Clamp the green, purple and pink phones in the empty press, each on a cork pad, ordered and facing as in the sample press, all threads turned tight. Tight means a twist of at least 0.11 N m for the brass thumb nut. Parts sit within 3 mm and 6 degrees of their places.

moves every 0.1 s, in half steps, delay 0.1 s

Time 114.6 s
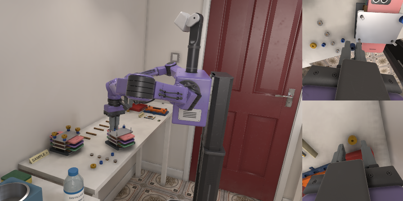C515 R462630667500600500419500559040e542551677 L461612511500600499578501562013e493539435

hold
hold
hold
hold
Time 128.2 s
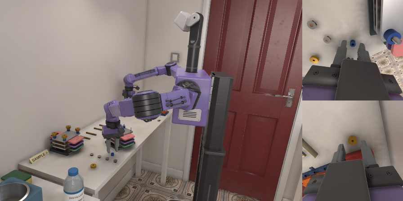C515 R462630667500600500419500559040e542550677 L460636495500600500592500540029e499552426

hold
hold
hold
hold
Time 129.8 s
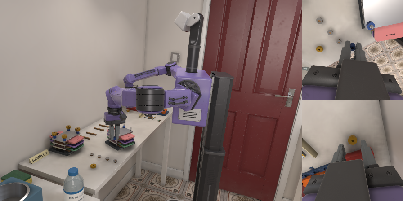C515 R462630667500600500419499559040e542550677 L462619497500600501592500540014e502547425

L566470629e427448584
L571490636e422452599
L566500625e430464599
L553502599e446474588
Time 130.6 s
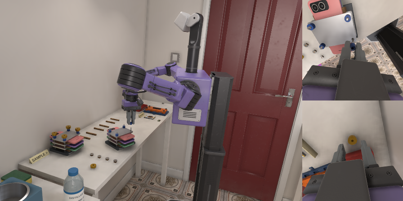C515 R462630667500600500419500559040e542551677 L479611530500600500592500540014e484534449

hold
hold
L502506496
L504514495
L504520495
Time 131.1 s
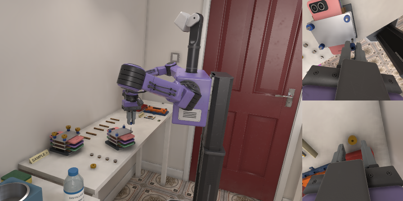C515 R462630667500600500419500559040e542551677 L479611531500600500592500540014e484534450

L502520496
L501524497
L500528500
L500530500
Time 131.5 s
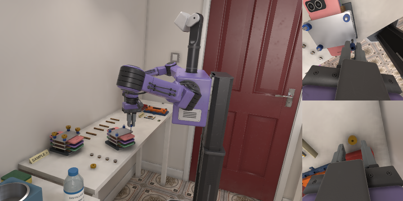C515 R462630667500600500419500559040e542551677 L479615530500600500592500540014e483535449

L500526500
hold
L500508500
hold
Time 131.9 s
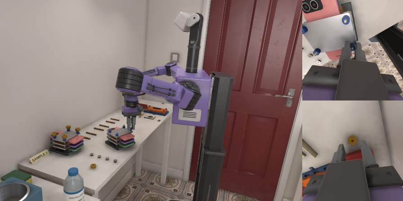C515 R462630667500600500419500559040e542551677 L479619530500600500592499540014e482537450

hold
hold
L500504500
L500508500e497510502
L500508500e497510502
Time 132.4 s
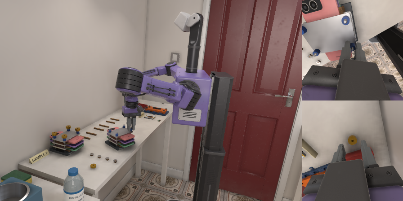C515 R462630667500600500419500559040e542551677 L479620530500600500592500540014e482537450

L500506500498500501510e496508498
Le498500501
L502500499
hold
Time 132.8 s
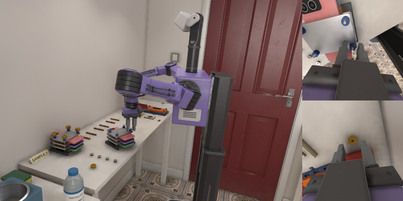C515 R462630667500600500419500559040e542551677 L479621530500600500592500540024e482539451

L500496500
L500478500
L499458496502500499506
L497448485
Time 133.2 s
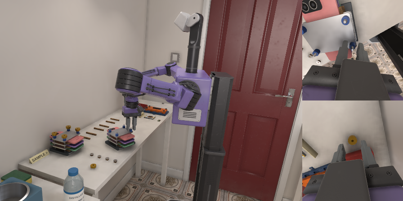C515 R462630667500600500419500559040e542551677 L479620530500600500592500540024e482538451

L492454467e529490458
L483480432e543512432
L473506400e559536406
L466526373e579552393
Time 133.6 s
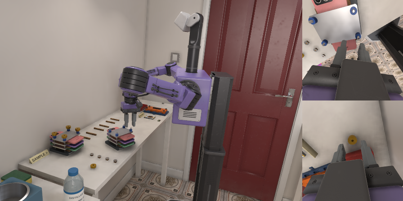C515 R462630667500600500419500559040e542551677 L478613523500600501592500540030e487536444

L463536358e597562390
L462540349498500501500e608570399
L463542351
L467546363
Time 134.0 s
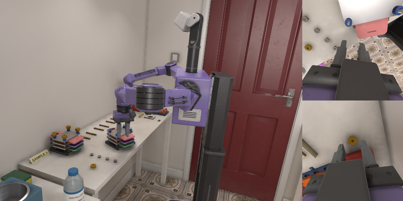C515 R462630667500600500419500559040e542551677 L471619500500600501592499540030e502545426

L471552384
L481558419
L489558452
L495542479
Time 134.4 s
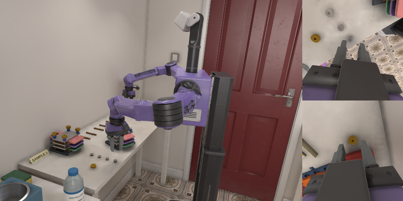C515 R462630667500600500419499559040e542550677 L467627481500600501592499540030e517554416

hold
hold
hold
hold
L500520500
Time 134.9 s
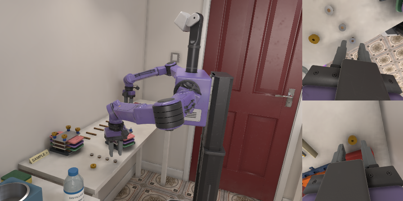C515 R462630667500600500419500559040e542550677 L466631480500600500592500540030e517555416

L500538500
L500546500
L500538500
L500524500
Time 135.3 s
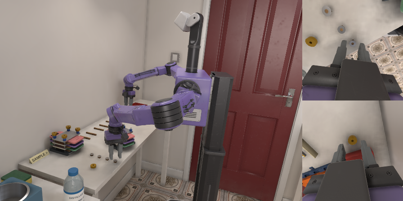C515 R462630667500600500419500559040e542550677 L466636480500600500592500540030e516556417

hold
hold
hold
L500500500500500500484
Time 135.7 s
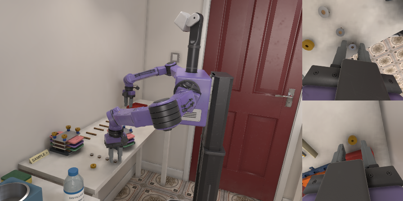C515 R462630667500600500419500559040e542550677 L466639480500600500592500540030e515556417

hold
hold
hold
L500496500
L500478500
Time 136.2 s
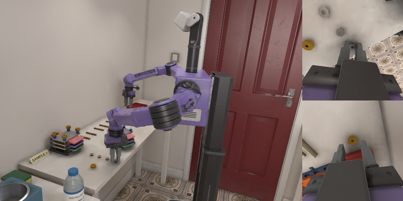C515 R462630667500600500419500559040e542550677 L466639480500600500592500540017e515556417

L501452502
L501416512
L501388526
L502384559
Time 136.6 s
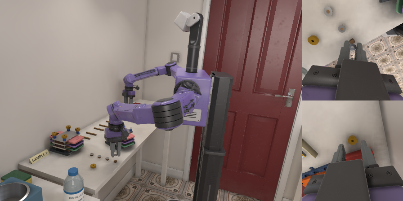C515 R462630667500600500419500559040e542550677 L466630481500600500592500540017e516555416

L503398593e434450535
L503424624
L504448645
L504462655
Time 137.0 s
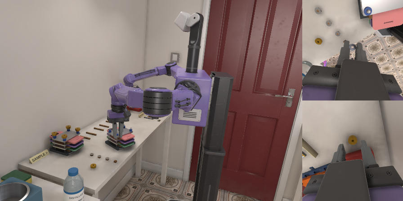C515 R462630667500600500419499559040e542551677 L466614496500600499592501540017e508547421

L505470659e393436619
L505472659e405446630
L505474656e419458633
R500500500 L506486639e438470622
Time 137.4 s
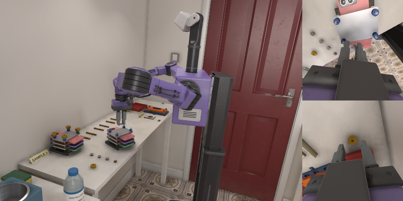C515 R462630667500600500419499559040e542550677 L467608522500600499592501540017e489535441

L505502613e453486605
L504524577e466504571
L502538545
L499534520
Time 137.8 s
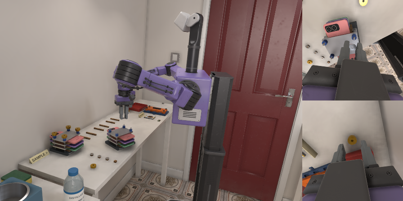C515 R462630667500600500419500559040e542551677 L468609540500600499592500540017e480532459

hold
hold
hold
hold
L503510493
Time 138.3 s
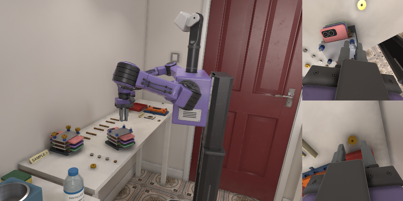C515 R462630667500600500419500559040e542551677 L468612542500600500592500540017e478534462

L505520487
L507526488
L504524492
L502520499
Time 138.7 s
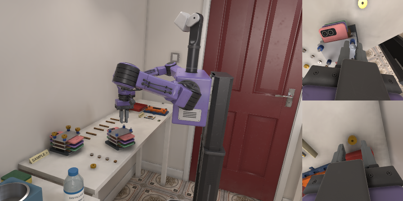C515 R462630667500600500419500559040e542551677 L468615541500600500592500540017e478535461

L500518500
L500518500
L500518500
hold
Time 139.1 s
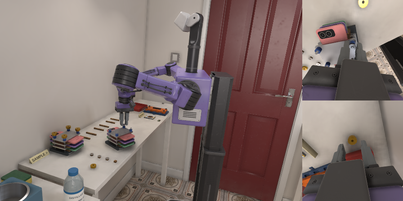C515 R462630667500600500419500559040e542551677 L468618540500600500592500540017e478536461

hold
hold
hold
L500500500500500500510
hold
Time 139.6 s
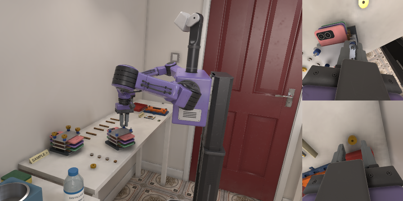C515 R462630667500600500419500559040e542551677 L468620540500600500592500540017e477537462

hold
hold
L502488499e502498496
L501468497e506490491
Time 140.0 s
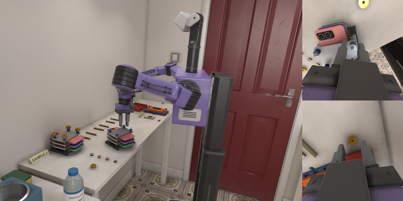C515 R462630667500600500419500559040e542551677 L468620540500600500592500540027e477537462

L494446492e514478481
L485434479500500500503e520474472
L470442455e526484453
L450464427e530502434
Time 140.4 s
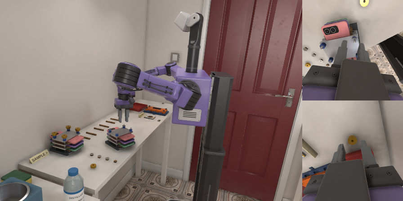C515 R462630667500600500419500559040e542550677 L467611538500600500592500540030e479534459

L432490401e533520421
L423508383e537530416
L417518375e540536420
L415520372e539538430
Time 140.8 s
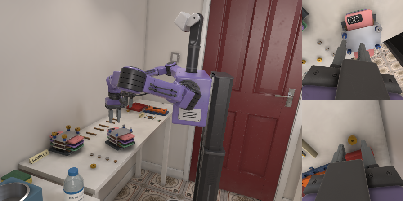C515 R462630667500600500419500559040e542550677 L456609522500600501592500540030e485536447

L417528375e535538442
L419540378e531538452
L429560393e521538466
L444584415e510544479
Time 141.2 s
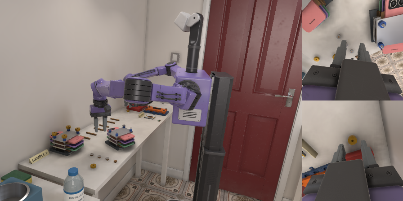C515 R462630667500600500419500559040e542551677 L442614501500600501592499540030e491542436

L462594441
L479586469
L491562487
L496534498
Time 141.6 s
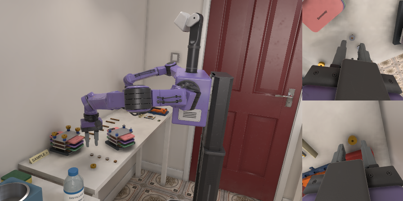C515 R462630667500600500419500559040e542551677 L436628492501600500592499540030e492549434

hold
hold
hold
hold
L503520501
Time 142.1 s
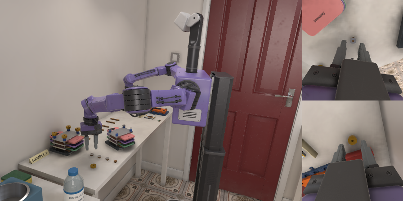C515 R462630667500600500419500559040e542551677 L435631491500600500592500540030e491550434

L503538501
L503546501
L500538500
L500524500
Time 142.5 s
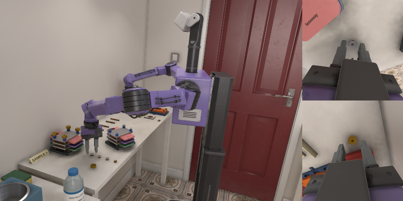C515 R462630667500600500419500559040e542551677 L436637492500600500592500540030e490552435

hold
hold
hold
L500500500500498500484
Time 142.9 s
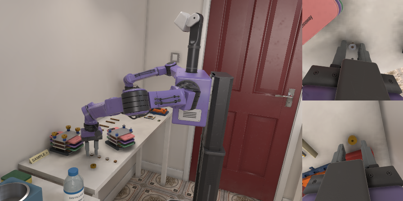C515 R462630667500600500419500559040e542551677 L436639492500600500592500540030e489553435

hold
hold
hold
L500496500500500500496
L500480500e505500494
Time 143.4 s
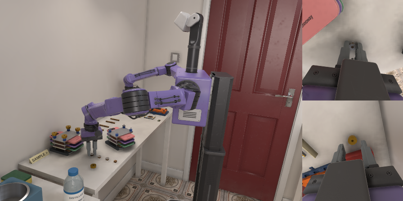C515 R462630667500600500419500559040e542551677 L436639492500600500591500541017e489553435

L504458502
L515430511
L531410525
L556406546
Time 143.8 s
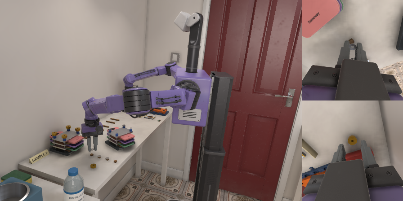C515 R462630667500600500419500559040e542550677 L436633492500600500591500541017e491551434

L578414565
L592426578e503464505
L597434582e498464511
L589444573e494468516
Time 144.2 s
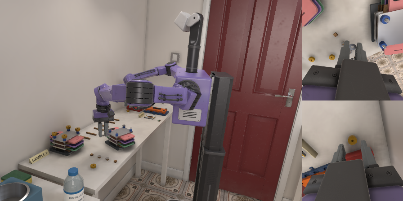C515 R462630667500600500419500559040e542550677 L447618502499600500591501541017e493544433

L576458562
L554484543
L532504526
L516512513
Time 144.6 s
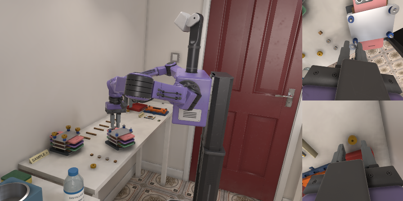C515 R462630667500600500419500559040e542551677 L461611513500600500591500541017e492539436

L506510505
hold
hold
hold
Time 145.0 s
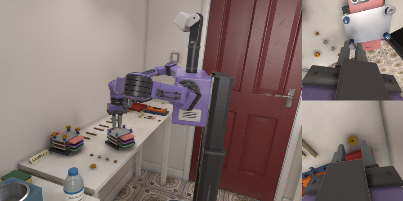C515 R462630667500600500419500559040e542551677 L462612514500600500591500541017e491539437

L503510493
L504520488
L504524488
L502522492
L501518497
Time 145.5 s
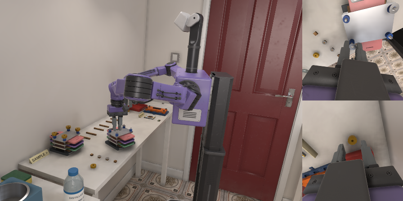C515 R462630667500600500419500559040e542551677 L463615513500600500591500541017e491540436

L502518499
L500518500
L500518500
L500512500
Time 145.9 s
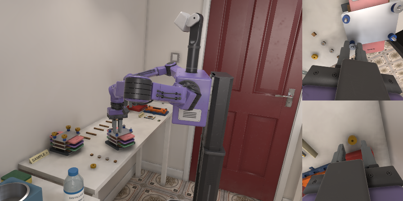C515 R462630667500600500419500559040e542551677 L463618513500600500591500541017e491542436

hold
hold
hold
L500500500500500500510
hold
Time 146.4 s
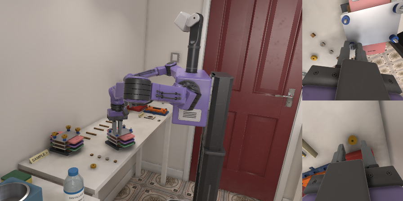C515 R462630667500600500419500559040e542551677 L463620513500600500591500541017e490542437

hold
hold
L502496499
L501478497
L500460493500500500503e512492489
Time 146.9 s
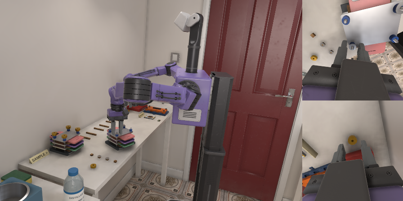C515 R462630667500600500419500559040e542551677 L463620513500600500591500541027e490542437

L494462477
L490480454
L480510417
L472538388
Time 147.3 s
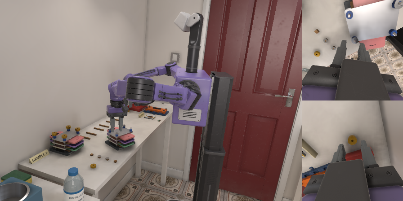C515 R462630667500600500419500559040e542551677 L462614509500600500591500541030e494541433

L470560375
L473572383
L482574413e542544466
L489568449498502501500
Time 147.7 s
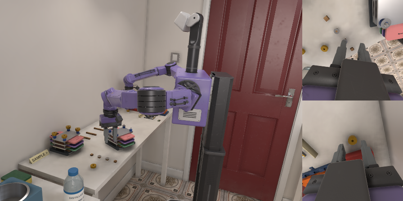C515 R462630667500600500419500559040e542551677 L457622490500600501591500541030e504548423

L496546476
L497524492
hold
hold
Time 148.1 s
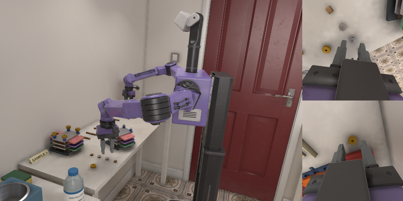C515 R462630667500600500419500559040e542550677 L456631484500600500592500540030e507553421

hold
L500520500
L503538501
L502546499
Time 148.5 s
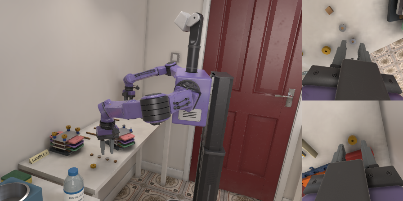C515 R462630667500600500419500559040e542550677 L456633484500600500592500540030e507553421

L502538499
L500522500
hold
hold
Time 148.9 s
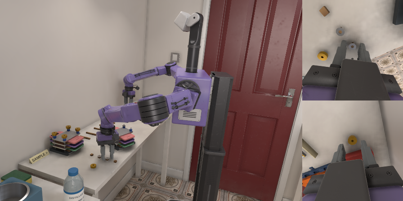C515 R462630667500600500419500559040e542550677 L456639484500600500592500540030e505554422

hold
L500500500500498500484
hold
hold
hold
